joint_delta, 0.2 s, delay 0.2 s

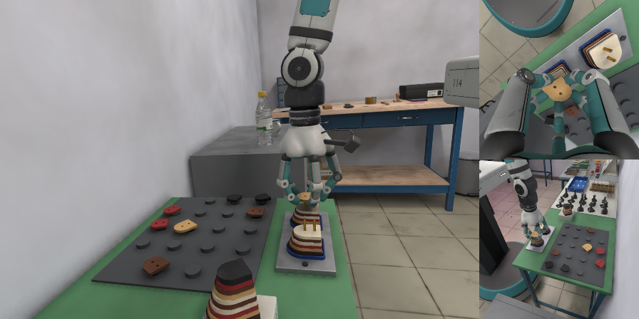R joints 10 31 134 0 16 -9, 415 -60 71, 0 0 -100, 100 -1 0, 39, tips 0 -28 146, 26 -8 146, 16 22 146, -17 22 146, -26 -8 146. Torso joints 651. Base. Camera 417 496 303, 23 -94 -26, -97 -21 -9

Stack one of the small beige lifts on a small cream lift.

R501518495500486499486t500509496i488503495m492490495r506492496l512502495
